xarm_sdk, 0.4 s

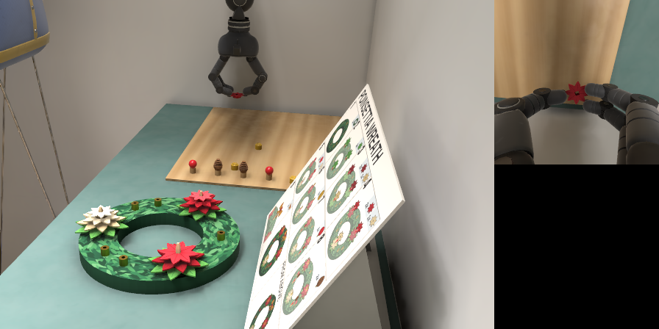R 644 270 68, 0 0 -100, -100 0 0, 27, tips 0 -27 159, 15 22 160, -15 22 160. Base. Camera 798 -1171 476, -8 92 -40, 99 10 3
arm.set_servo_cartesian([643.9, 269.6, 67.6, -179.9, 0.3, -90.0])
arm.set_gripper_position(150)
arm.move_thumb(0.0, -27.4, 158.6)
arm.move_index(15.2, 22.1, 160.2)
arm.move_middle(-15.2, 21.8, 159.9)
base.move(0.0, 0.0, 0.0)

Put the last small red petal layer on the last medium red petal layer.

arm.set_servo_cartesian([645.5, 181.2, 97.6, -179.9, 0.0, -92.8])
arm.set_gripper_position(133)
arm.move_thumb(0.0, -25.7, 157.9)
arm.move_index(15.2, 20.4, 159.0)
arm.move_middle(-15.2, 20.3, 159.1)
